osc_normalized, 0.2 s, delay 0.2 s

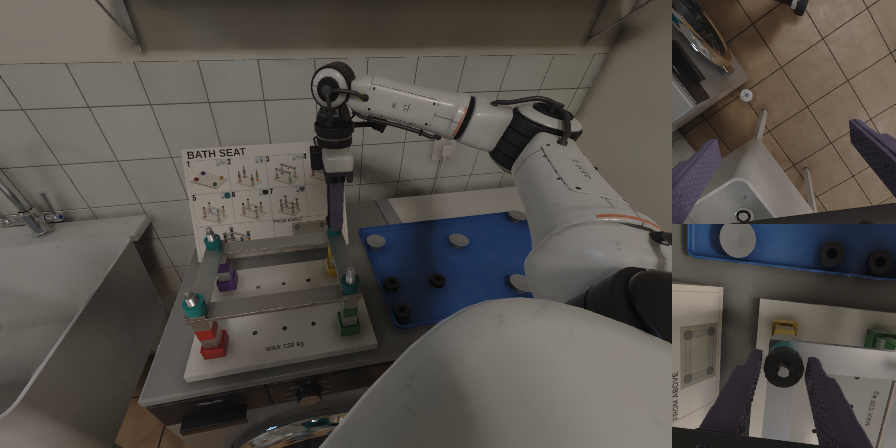R 455 -392 187, 0 0 -100, -79 61 0, 43. L 400 240 286, 0 0 -100, -48 88 0, 128. Base. Head -46 37. Camera 131 -62 520, 56 -57 -60, -72 -70 0

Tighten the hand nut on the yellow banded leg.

[0.000, 0.000, 0.000, 0.001, 0.001, 0.627, 0.32, 0.000, 0.000, 0.000, 0.000, 0.000, 0.000, -1.00, 0.000, 0.000, 0.000, 0.000, 0.000]
